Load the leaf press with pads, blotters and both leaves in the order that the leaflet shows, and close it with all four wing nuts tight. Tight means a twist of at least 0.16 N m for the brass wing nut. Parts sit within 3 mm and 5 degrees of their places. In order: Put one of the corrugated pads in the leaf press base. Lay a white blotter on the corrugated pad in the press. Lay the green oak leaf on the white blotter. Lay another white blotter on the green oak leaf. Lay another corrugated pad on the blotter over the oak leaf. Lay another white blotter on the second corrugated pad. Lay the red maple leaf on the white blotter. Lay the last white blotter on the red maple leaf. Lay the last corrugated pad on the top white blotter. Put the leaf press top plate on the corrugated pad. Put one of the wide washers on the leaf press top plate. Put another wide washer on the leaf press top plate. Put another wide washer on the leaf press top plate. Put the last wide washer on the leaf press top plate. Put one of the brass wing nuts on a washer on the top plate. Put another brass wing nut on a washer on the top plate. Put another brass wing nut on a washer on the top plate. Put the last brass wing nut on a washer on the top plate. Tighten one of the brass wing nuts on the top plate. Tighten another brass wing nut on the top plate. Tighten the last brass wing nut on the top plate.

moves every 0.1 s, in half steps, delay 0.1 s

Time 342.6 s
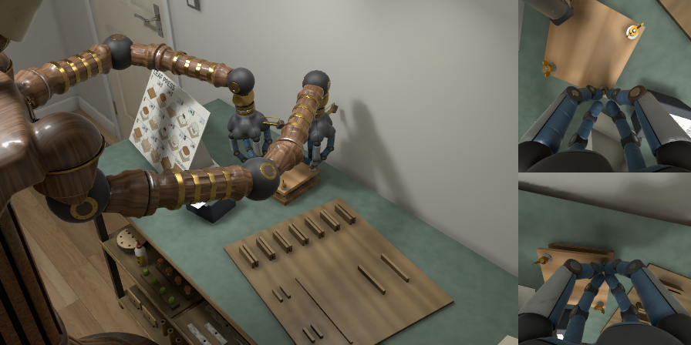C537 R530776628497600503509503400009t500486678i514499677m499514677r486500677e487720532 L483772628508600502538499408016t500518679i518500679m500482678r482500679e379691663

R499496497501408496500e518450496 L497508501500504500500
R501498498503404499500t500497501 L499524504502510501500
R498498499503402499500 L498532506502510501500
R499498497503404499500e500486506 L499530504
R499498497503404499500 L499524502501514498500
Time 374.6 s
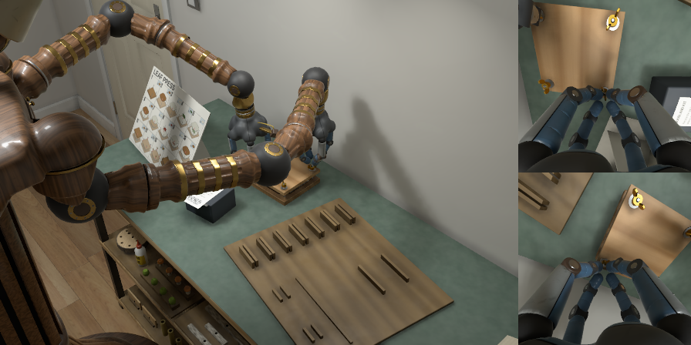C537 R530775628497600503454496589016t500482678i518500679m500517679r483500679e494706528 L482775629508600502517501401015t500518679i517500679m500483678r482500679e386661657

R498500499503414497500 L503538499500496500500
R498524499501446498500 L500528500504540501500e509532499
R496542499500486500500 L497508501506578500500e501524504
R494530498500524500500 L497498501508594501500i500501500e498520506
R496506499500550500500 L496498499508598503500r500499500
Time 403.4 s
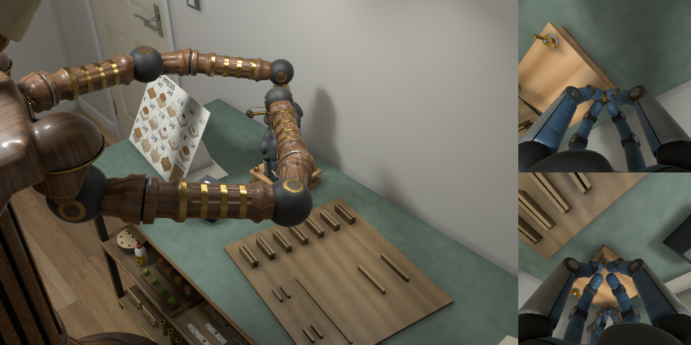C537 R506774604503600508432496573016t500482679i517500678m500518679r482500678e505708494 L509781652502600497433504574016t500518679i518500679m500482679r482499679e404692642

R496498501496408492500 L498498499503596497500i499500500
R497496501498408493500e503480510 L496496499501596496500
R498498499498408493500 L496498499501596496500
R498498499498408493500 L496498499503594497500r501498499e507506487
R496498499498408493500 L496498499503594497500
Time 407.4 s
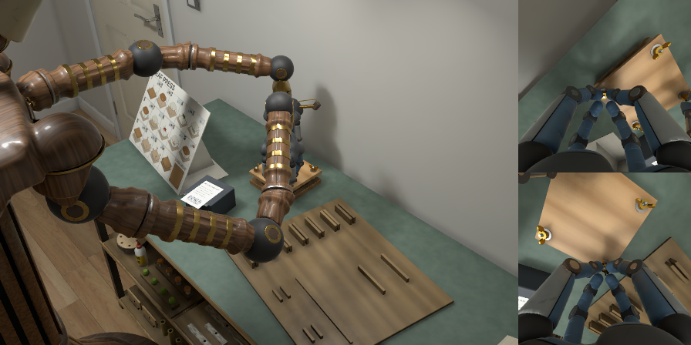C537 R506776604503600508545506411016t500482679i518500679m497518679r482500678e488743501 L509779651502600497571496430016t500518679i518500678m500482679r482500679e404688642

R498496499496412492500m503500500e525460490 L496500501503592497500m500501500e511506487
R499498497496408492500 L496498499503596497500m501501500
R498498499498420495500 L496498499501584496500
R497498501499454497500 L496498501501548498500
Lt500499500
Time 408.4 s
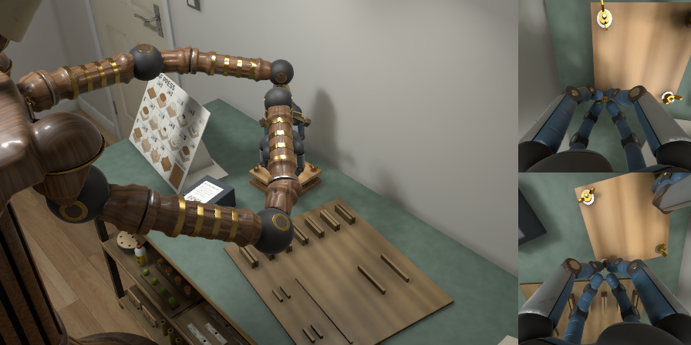C537 R506774604503600508597499474016t500482679i518500679m500518679r482500678e495733498 L509781652502600497492497400016t500518679i518500678m499482679r482500679e404690642

R498498499498410493500 L496496499503594497500t500499499
R496498499496408492500e516466497 L496498499503596497500
R498496499496408492500 L496498499501594496500m503501499
R498496499498408493500 L496496499501594496500e513506488
R498498499498408495500 L496498499503596497500
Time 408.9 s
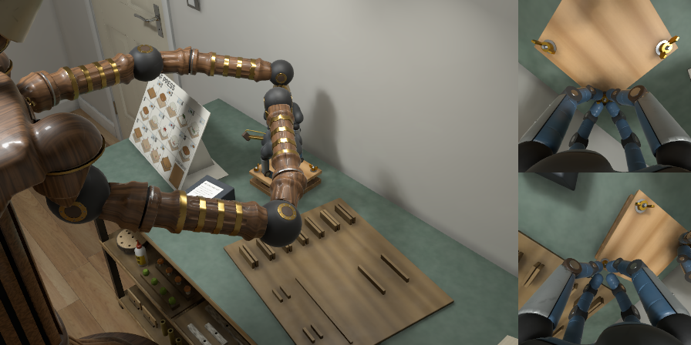C537 R506774604503600508585493553016t500482679i518500679m500518679r482500678e499725496 L509781652503600497421500439016t500518679i518500678m500482679r482500679e403691642

R497498501498408493500e512468502 L499496497503596497500t500499500
R496498501496408492500 L496498499503596497500
R498496499496410492500 L496498499503596497500e508508488
R496498499498410493500 L496498501503594499500
R498498499498408493500e508474503 L496498499503594499500m501501500
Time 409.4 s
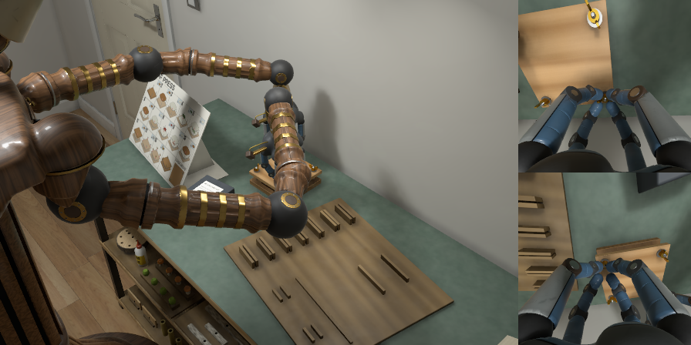C537 R506774604503600508513492599016t500482679i518500679m500518679r482500678e502717495 L509781652503600497403503526016t500518679i518500678m501482679r482500679e403692642

R498498499496408492500 L496500499501596496500
R498496499496408492500 L496498501501596496500e510504489
R496498501498408495500 L496498501503596497500
R497498501498408493500e505476504 L496496499503596497500m500501499
R498498499496408492500 L496498499503594497500
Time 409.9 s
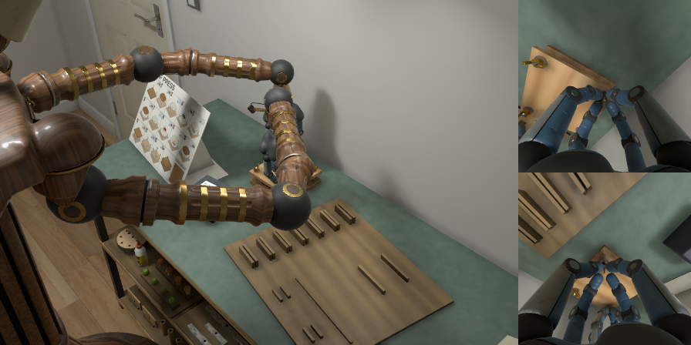C537 R506774604503600508432496573016t500482679i518500679m500518679r482500678e504710494 L509781652502600497461504592016t500518679i518500678m501482679r482500679e404692642

R498496499496410492500 L496498499501594496500
R498498499498410493500e502482505 L496498499501596496500e508506490
R496498499498408493500 L498496499503596497500m500501500
R496496499498408493500 L498496499503594497500
R498498499498408493500e502482507 L496498499501594496500e508508490
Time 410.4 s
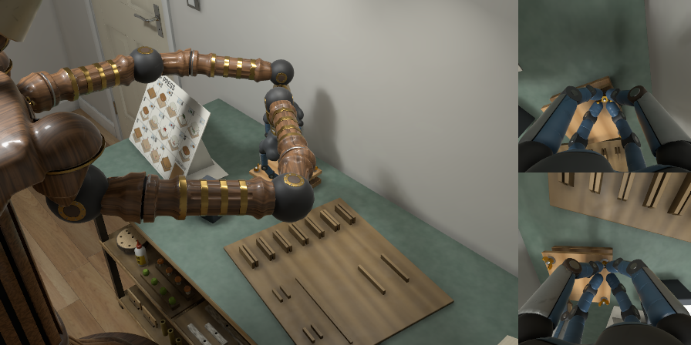C537 R506774604503600508400503495016t500482679i518500679m500518679r482500678e505704494 L509781652502600497549501587016t500518679i518500678m500482679r482500679e404693642

R497506501498420493500 L496490499501584496500
R497528503499454496500 L496468501501548496500
R499540504500498500500 L496456501501502498500
R499526502501548503500 L496468501499454502500m499500500
R498506499502582505500e495522507 L494490498497422503500t500501500m500499500e514496486
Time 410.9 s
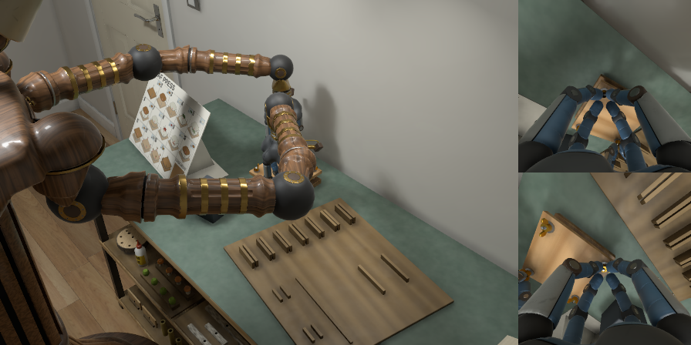C537 R506780604503600508416506446016t500482679i518500679m500518679r482500678e505704494 L509775652503600497587499550014t500517679i518500678m500483679r482500679e402690644

R496498499504594508500 L496500499497408503500e512498485
R496498501504596508500i500501499r501498500 L497498501497408501500
R497498501502596507500 L496498499497408503500
R498498499502596507500e494522506 L494498500497408503500e513504488
R498498499502594507500r501497500 L496498499499408504500
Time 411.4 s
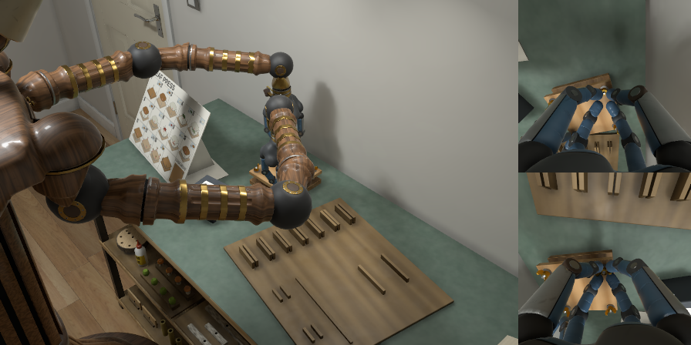C537 R506781604503600508404500527016t500482679i518499679m500518679r481502679e504711494 L509775652503600497523502597016t500518679i518500678m500482679r482500679e403689643

R498498499502594507500 L496496499499408504500
R498498499502596507500r502496500e491526507 L496498499497408501500e510504489
R498500499502596507500 L496498501497408501500
R498498499502594505500 L496496499497408503500
R496500499502594507500r501496499e488528509 L496498499497408503500e513504488
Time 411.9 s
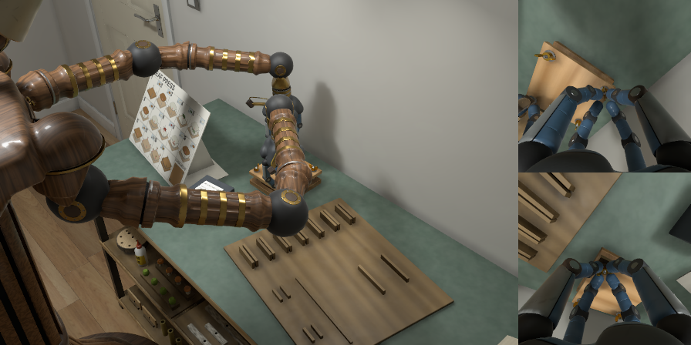C537 R506780604503600508462494592016t500482679i518500679m500518679r482501679e502717494 L508774652503600497439504579016t500518679i518500678m500482679r482500679e403688644

R496500499504596508500r501495499 L496498499499408504500
R496500499504596508500 L496498499497408501500
R496498499502594507500e487528512 L496500499497408501500e510504489
R496498501502594507500r500496500 L496498501497408503500
R496498501502594507500e485528514 L496496499497408503500
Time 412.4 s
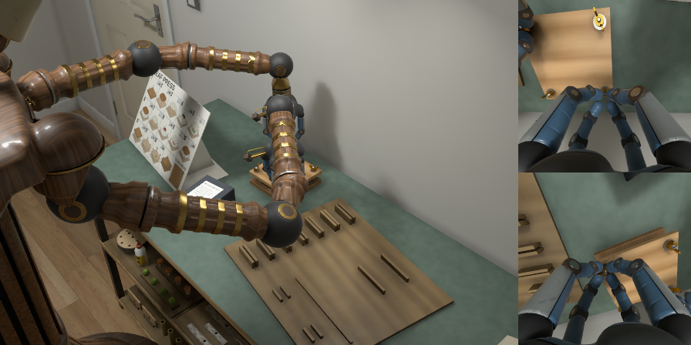C537 R506781604503600508550492586016t500482679i518500678m500518679r483500679e499725495 L508775652503600497400503504016t500518679i518500678m500482679r482500679e403688643

R496498499502596507500 L496498499497408501500
R496498499502596507500r500497500e483532513 L496496499499408502500e511502487
R497500501502594505500 L496498499497408503500
R497498501502594505500e482530515 L496496499497410501500
R496498499504596508500i499501501r500499500 L496498501497410501500e510500491
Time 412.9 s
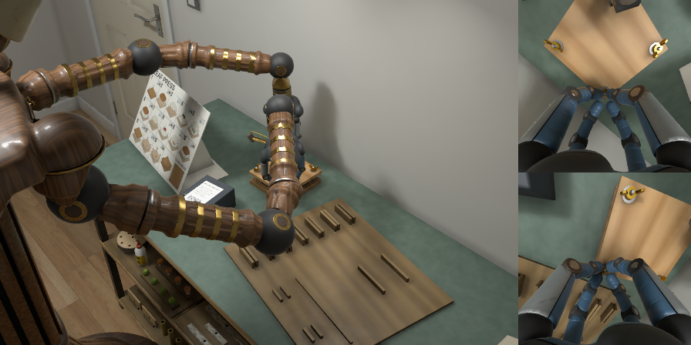C537 R506781604503600508599496514016t500482679i518499679m500518679r483498679e494734498 L509774652502600497434499425016t500518679i518500678m500482679r482500679e403687643

R497498501504596508500 L496498501497408503500
R497500501502596505500e476532519 L496496499497406503500
R498500499502598505500i499502499r500500499 L496498499497404503500
R498498499502600507500e476528521 L497498501499404502500e510502489
R496498499502596507500r501501499 L496500499499406502500
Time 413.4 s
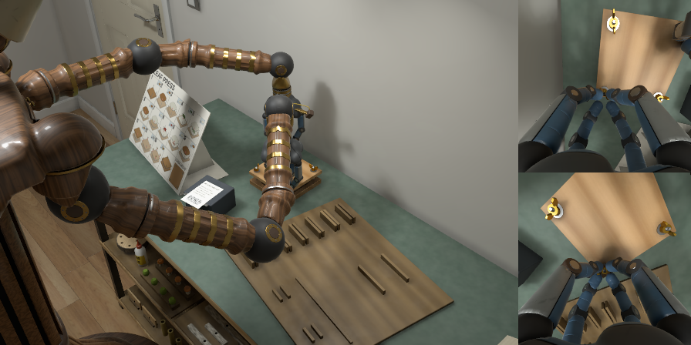C537 R506781604503600508571504430016t500482679i518499680m500518679r481498679e488744501 L508774652502600497516496401016t500518679i518500678m500482679r482500679e404686643

R497480497501566504500i499503499 L496516499499436502500
R495458496500524500500r501501500 L497540497498478499500
R497460497499472496500e521470501 L497536497501528498500
R496482499498430493500i499500500e527464490 L496512499503572497500e512514485
R499496497496412492500i500499500r500501500e526464488 L496498499503592497500e508508488
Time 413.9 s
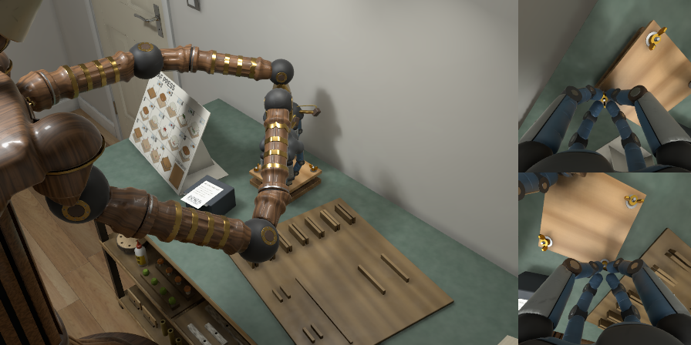C537 R506775604503600508539506408015t500483679i518501679m500518679r482499679e486745503 L509781652502600497551496414016t500518679i518500678m500482679r482500679e404689642

R498498499498408495500 L496498499501596496500
R497498501498408495500e522468491 L496500499501596496500i499502500r501499500
R498498499498408493500 L496498501503596497500e510510489
R498498499498408493500 L496496499503596497500i499503500
R498498499496408492500e519466494 L498496499503594497500
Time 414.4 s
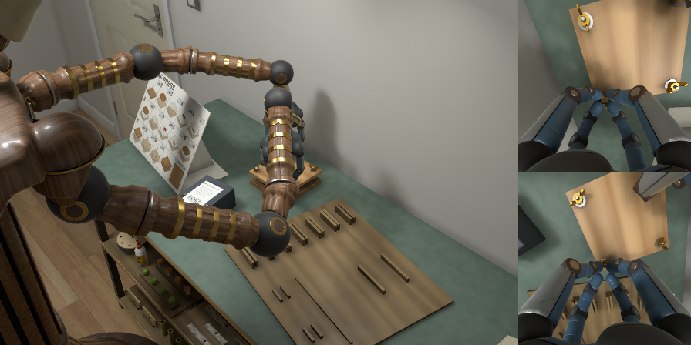C537 R506775604503600508595499469015t500483679i517500679m500518679r482500679e493736499 L509781652503600497465498406016t500518679i518499679m500482679r482501679e404690642

R498498499496408492500 L496498499503594499500r502498500e512512483
R498496499498408495500 L496498499503596499500
R498496499498410495500e516468497 L496498499501596496500i499502500r502498499e509508486
R497498501498410493500 L496498501501594496500r502498499
R496498499496408492500 L497498501503594497500i499502500
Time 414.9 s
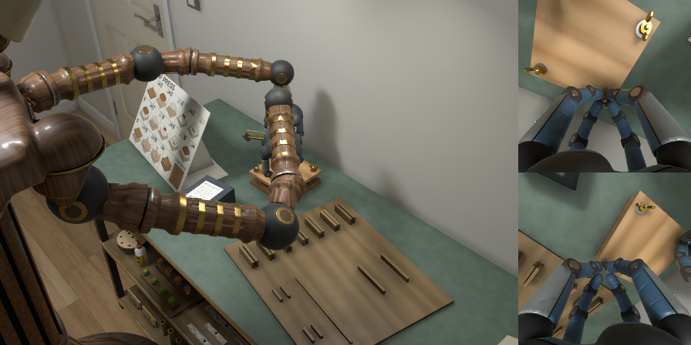C537 R506774604503600508584493553015t500483679i517500679m500518679r482500679e498727496 L509781651502600497405501470016t500518679i518500679m500482679r482501680e404691642

R498498499496408492500e513468500 L496498499503596497500e511510487
R497498501498408495500 L496498499503596497500r501498499
R498496499498408495500 L496498499503596497500
R496498499498408493500e510470501 L496498499501596496500r501497499e511508487
R496498501496408492500 L496498499501594496500i498500499
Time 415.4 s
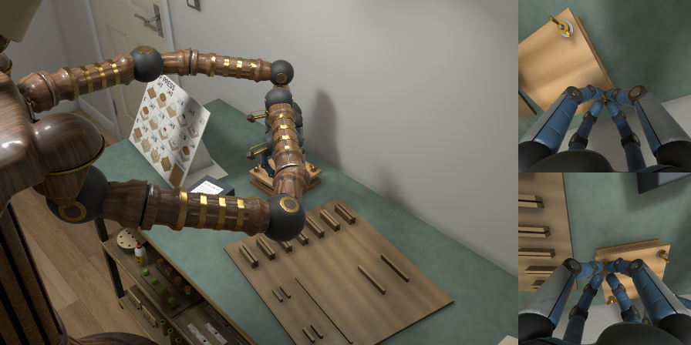C537 R506774604503600508512492599015t500483679i517500679m500518679r482500679e501720495 L509781652502600497418503557016t500518679i518501679m500482679r482500679e404692642

R497496501496410492500 L496496499503594497500
R498498499498410493500e508476503 L496498499503596497500r501498499e511508487
R498498499498408493500 L496498499503596497500
R498496499498408493500 L496498499503596497500i499500499
R498496499498408493500e505476504 L496498499501594496500e510508489
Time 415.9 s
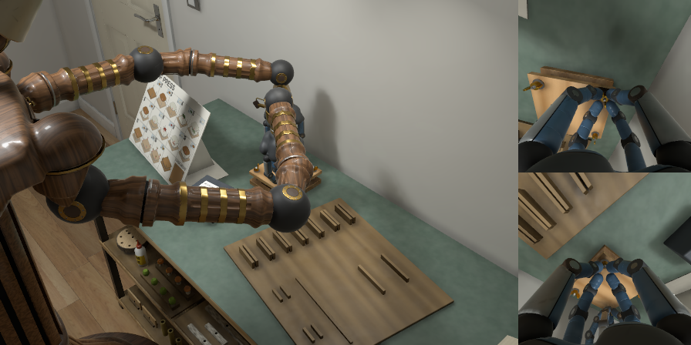C537 R506775604503600508431496573015t500483679i517500679m500518679r482500679e504712494 L509781652502600497494503600016t500518679i518500679m500482679r482499679e404692642

R498498499496408492500 L496498499501594496500
R496498499496408492500 L496496499503596497500
R496498499498408493500e504478506 L496486501503574497500i498501499r501499500
R498498499498406493500 L496464501501536498500
R497496501498420493500 L496456501e504480495
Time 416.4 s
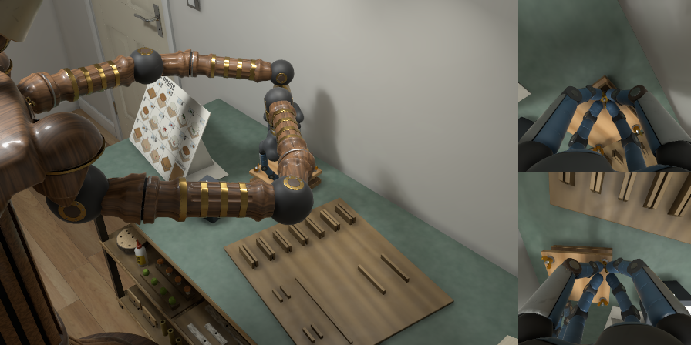C537 R506775604503600508400503494015t500483679i517500679m500518679r482500679e505705494 L509780651502600497571500571016t500518679i518500679m500482679r482499679e403693642

R496498501499458496500 L496472501i499501499r501500499e508484490
R496498499500488500500 Li501500500r500501500e514500486
R498498499
L496500499r499501501
R497506501 L496498499500484500500
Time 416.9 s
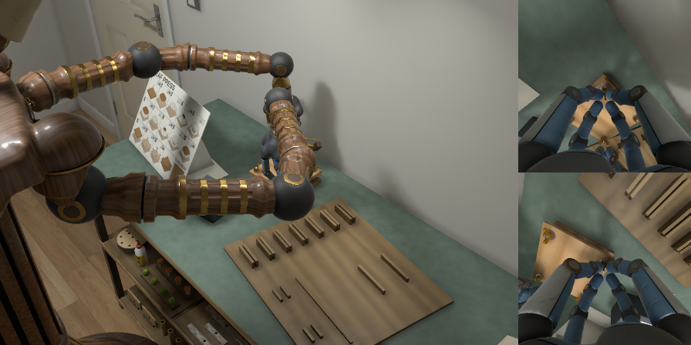C537 R506774603502600508410506457015t500483679i517500679m500518679r482500679e506703493 L509775652502600497574500568016t500518679i517501678m500482679r483499678e403689643

R497526503 L496498499499448502500
R497540503 L496498501499418502500
R499528502 L496498499497408501500e507504492
R498508499 L496498499497406503500
L496496499497406503500e512500485
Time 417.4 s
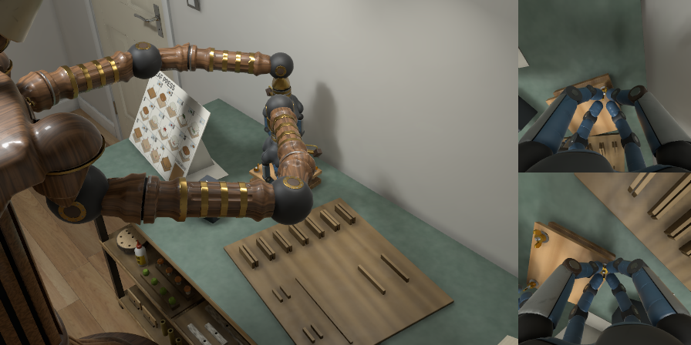C537 R506781604502600508410505458016t500482679i517500679m500518679r482500679e505707494 L509775652503600497529502596016t500518679i518500678m500482679r482500679e403689644

L494498498497408503500
L496496501499408502500i500500501
L496498499497406503500e509502486
R498498499500510500500 L496498499497406503500
R498498499501544503500e497508508 L498498499497406503500
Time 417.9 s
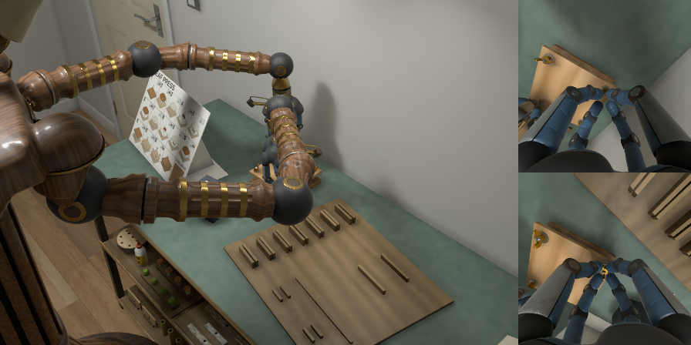C537 R506781604502600508410506458016t500482679i517500679m500518679r482500679e505707494 L508775652502600497444504583016t500518679i518500679m500482679r482500679e403688643

R498498499502578505500 L496500499499408502500
R496498499502592507500 L496498501499408502500e508502490
R496498499502596507500 L496496501497406503500
R496498499502596507500e492524510 L496496499497406503500
R498500499504594508500t500501499 L496498499497408501500
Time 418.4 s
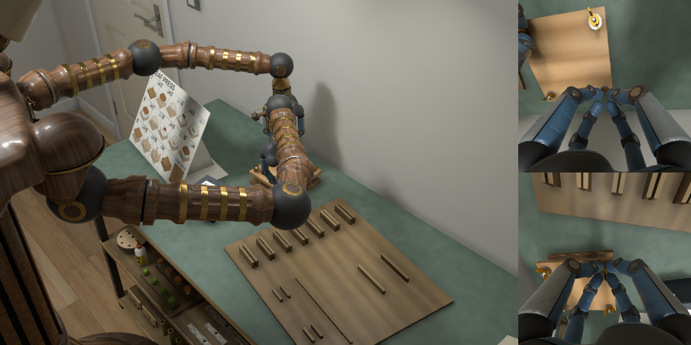C537 R506781604503600508403501524016t500482679i517500679m500518679r482500679e504712494 L508775652502600497400503508016t500518679i518500679m500482679r482500679e403687643

R498498499504594508500e491526507 L496496499497408501500e510502491
R496498499502596507500 L496498499497406503500
R496498501502596507500 L496500499497410503500
R496500501502596507500e490528511 L496518501499442502500e510514482
R497498501502598507500 L496538501e513522481
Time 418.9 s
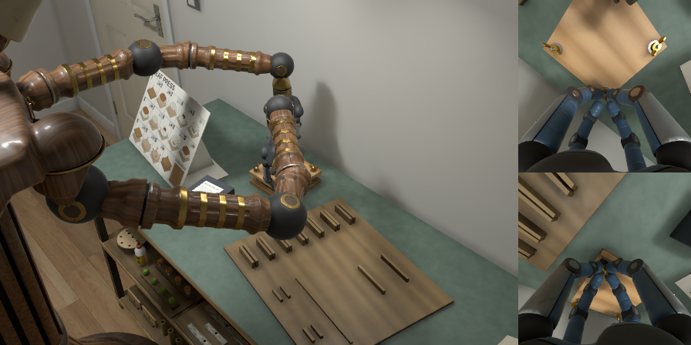C537 R506781604503600508459494591016t500482678i517500679m501518679r482500679e501719494 L509775651502600497430499429016t500518679i518500679m500482679r482500679e404687643

R497498501502598507500 L496534499501526498500e512524483
R498498499504596508500m498499499 L496514499501568496500
R498498499504596506500 L496500499501592496500
R498498499502594505500e485530514 L496498499503596497500
R497498501502594507500m497499499 L496498499503596497500
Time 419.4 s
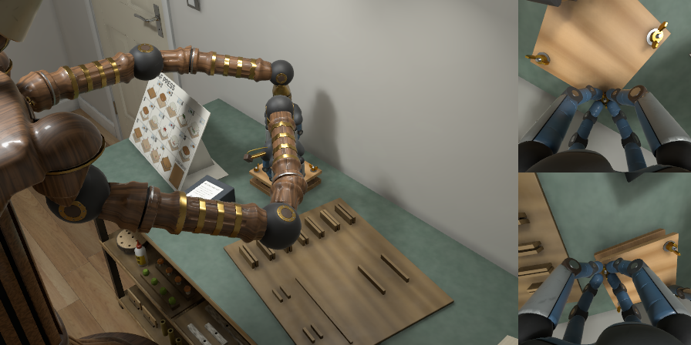C537 R506781604503600508549492587016t500482678i517500679m502519679r482500679e498728495 L509781652502600497410501456016t500518679i518499679m500482679r482501679e404690642

R498498499502596507500m496499499e484530516 L496498501503596497500i500501499r501498499e508508488
R498500499502596507500 L496498499501594496500
R498498499502594507500e480530514 L498496499501594496500
R496498499502594507500m496499500 L498498499503596497500i499501499
R496498499502596505500e479530516 L497498497503596497500e512506485
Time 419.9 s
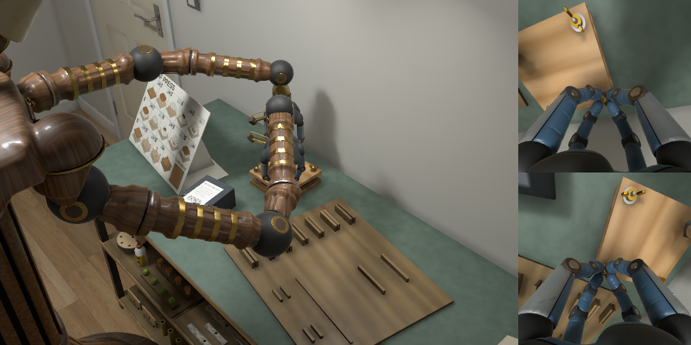C537 R506781604502600508599497516016t500482678i517500679m501518678r482500679e493736498 L509781652503600497410504543016t500518679i519499679m500482679r482501679e404692642

R496500499502596505500 L496498499503596497500r501497499
R496500499504594506500m496499500 L496496499503596497500i498501500r501497500
R496500499504594508500e477528517 L496498499503594497500e508508488
R498496499502590507500 L496498499503594497500
R496478499501558503500e497498514 L496496499503596497500i498502499
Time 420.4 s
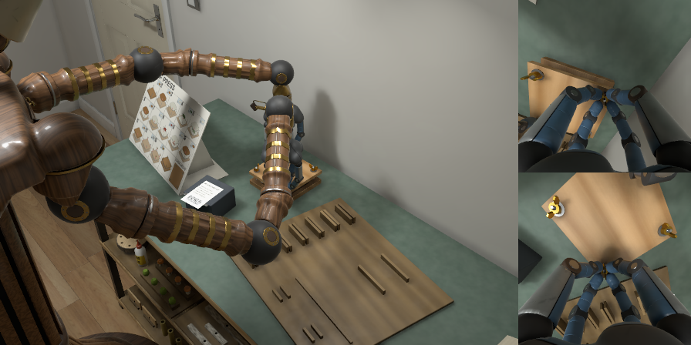C537 R506781604502600508573504432015t500483678i517500679m500517679r482500679e486746501 L509781652502600497479503598016t500518679i518500679m500482679r482500679e404692642

R494460498500522500500t500500501m498499500e520470503 L496498499501596496500
R497462497499480497500e531456496 L496498499501596496500
R497482497498438495500m502500500e526460492 L496498499503594497500r502499499
R498494499498412493500t500500499e522466491 L496488499503580497500
R498498499498402493500t500500499m503501500 L496468499501544498500
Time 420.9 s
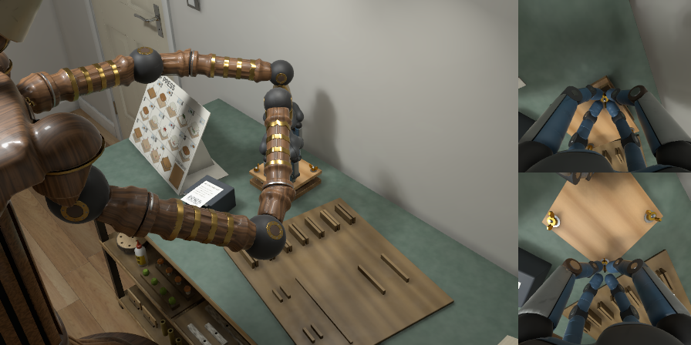C537 R506775604503600508570503428015t500482680i517500679m497517679r482500679e490740501 L509781652502600497564501577016t500518679i518500679m500482679r482499679e404693642

R498498499496400492500e522464491 L496456501
R498496499496400492500 L496470501r501500499
R498496499496400492500e521460495 L496490501i501499500r499501500
R497500501496400494500 Li501499501
R498498499496400494500e517464495 Lr499501501
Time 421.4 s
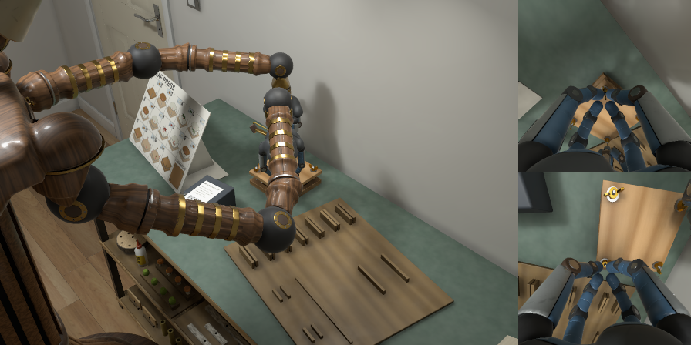C537 R506775604504600508599495514016t500482679i517500679m500518679r482500679e496731497 L508775652503600497578500563016t500518679i517501678m500482679r483499678e403690643

R498498499498400493500
R498496499498402493500e514468496 L496498499500498500500
R496496499498406493500 L496498499500468500500
R497496501498408493500e512468502 L496498499499430502500e510500489
R496498501496408492500 L496498501497410503500
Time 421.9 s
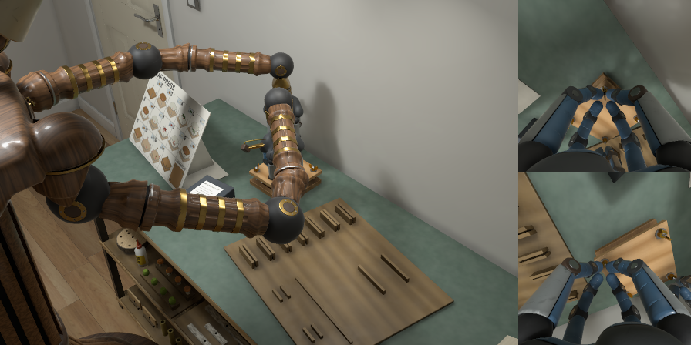C537 R506775604503600508547491588016t500482679i517500679m500518679r482500679e500722495 L509775652503600497571500570016t500518679i518501679m500482679r482500679e403690643

R498498499496408492500 L496496499497408503500
R498498499498408495500e508474503 L496498499499408504500e509502486
R498498499498410493500 L496498501499406502500
R498496499496410492500 L496496499497406501500
R496498499496408492500e506474506 L496498499497406503500e510504484
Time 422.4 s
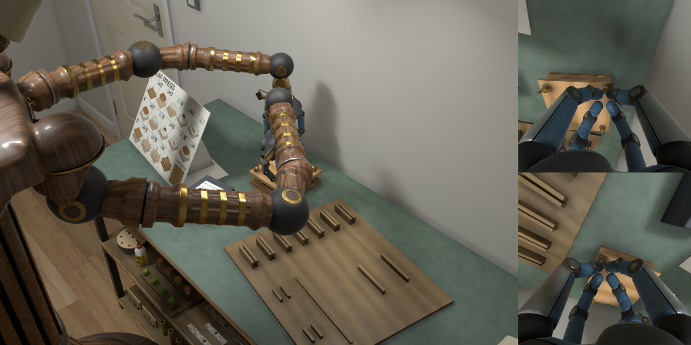C537 R506775604503600508462494592016t500482679i517500679m500518679r482500679e503714494 L509775652503600498492503600016t500518679i518500679m500482679r482500679e403688643

R496498501498408493500 L496498501497406503500
R498498499498408493500 L496498499497408503500
R498498499496408492500e504478506 L496500499497408503500e511504487
R497498501496408492500 L496498499497406501500
R497496501498408493500e504478508 L496496501499406502500
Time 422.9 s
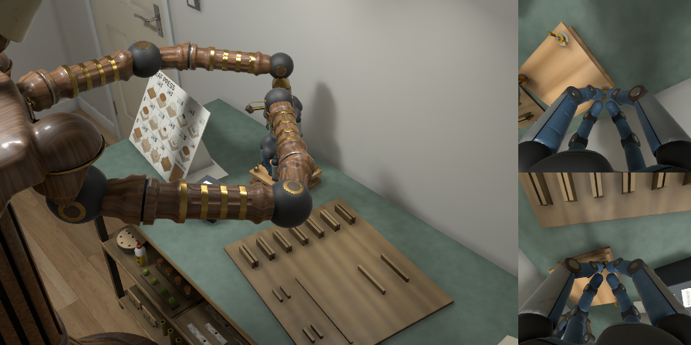C537 R506775604503600508404500529016t500482679i517500679m500518679r482500679e505708494 L508775652502600497417504556016t500518679i518500679m500482679r482500679e403688643

R496496501498408493500 L496496501497408503500
R499498497498410493500 L498496499497408503500e515502482
R498500499498410493500 L496498499497406503500
R497512501498436495500 L496498499497406501500
R497532503499474497500e496510511 L496498501497406501500e509504493
